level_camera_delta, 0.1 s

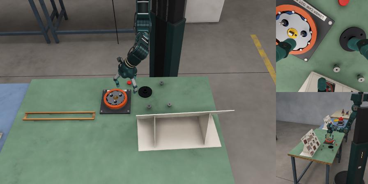R -85 929 821, -1 100 0, 100 1 3, 102, tips 0 -60 153, 51 30 153, -51 30 152. Base. Camera 1859, -3 77 64, 100 4 0

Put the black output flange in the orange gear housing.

R549514523501469499501t500500500i500500500m500500500 B500500500
